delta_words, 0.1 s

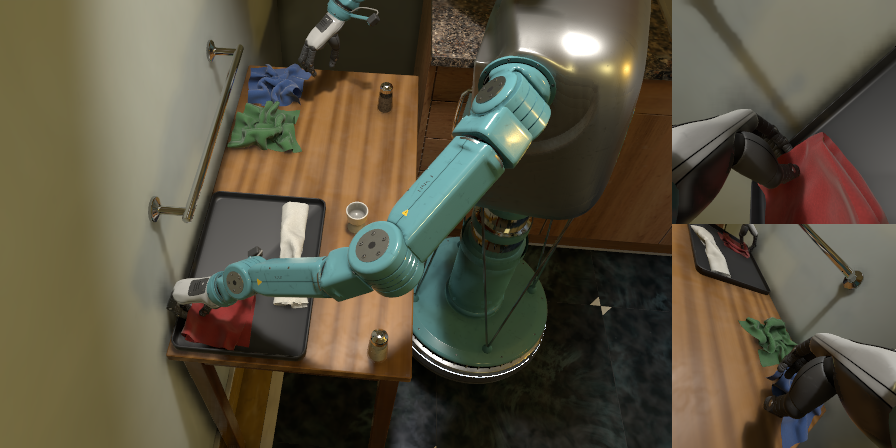R -36 995 1235, 0 100 0, -87 0 -50, 40, tips 15 19 125, 21 75 126, 4 74 126. L -289 1081 576, -16 99 2, 98 16 -9, 16, tips 15 -31 124, 21 -62 126, 4 -62 126. Base. Camera 1107, 0 81 59, 100 0 0

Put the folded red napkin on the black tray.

R right 0 open 1t500500500i500500500m500501500 L left 5 tipleft 4 open 1t500500500i500500500m500500500 B500500500
